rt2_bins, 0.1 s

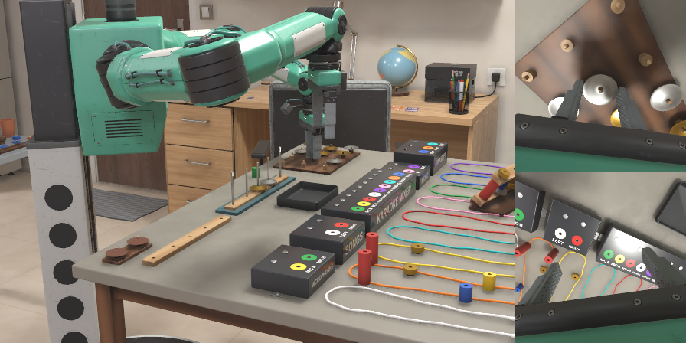R 461 -323 245, 0 0 -100, 0 100 0, 110. L 554 264 34, 0 0 -100, -18 98 0, 45. Base. Camera 156 -1776 569, 11 96 -27, 99 -12 -2

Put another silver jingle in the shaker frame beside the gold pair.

0 128 128 128 128 128 128 0 128 128 141 128 128 128 174 128 128 128
